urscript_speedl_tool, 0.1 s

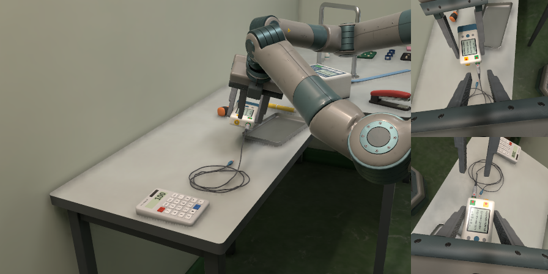R 87 446 1195, -28 86 -43, -95 -21 21, 69. L 99 409 1097, -8 83 56, 95 23 -21, 40. Camera 1354, -2 39 92, 100 5 0

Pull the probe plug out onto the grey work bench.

speedl(in_tool([0.000, -0.003, -0.013, 0.00, 0.00, 0.00]), a=5) # right
rq_move(137) # right
speedl(in_tool([-0.002, 0.000, -0.001, 0.00, 0.00, 0.00]), a=5) # left
rq_move(175) # left
